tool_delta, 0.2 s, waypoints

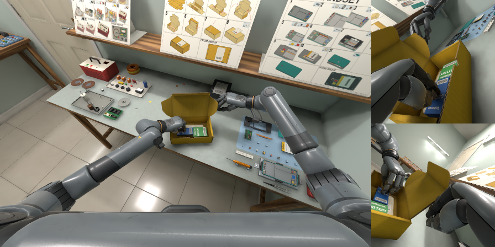R 177 542 486, -49 84 23, -77 -54 33, 0, tips 16 40 124, 24 52 125, 6 52 125, -13 56 121. L -18 631 407, 31 92 22, -77 38 -51, 0, tips 15 -48 120, 24 -52 125, 6 -51 124, -13 -52 121. Base. Head 0 54. Camera 1469, 0 81 58, 100 0 0

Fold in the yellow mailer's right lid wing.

R524508502500496507500t503523490i499487494m500493496r500496500 L501505509499501500500t507471483i498521488m500511495r499500500 B500500500
